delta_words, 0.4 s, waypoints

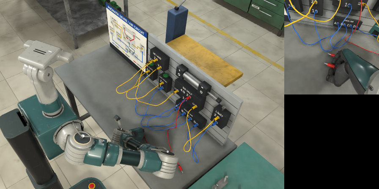R -43 1281 851, -14 90 41, 95 0 32, 10, tips 18 29 105, 18 65 107, 7 43 74, -10 41 66, -21 39 60. Base. Camera 1277, 0 74 67, 100 0 0

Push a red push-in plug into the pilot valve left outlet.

R right 0 tipaway 0 open 1t499500501i499500501m500500499r500500500l500500500 B500500500
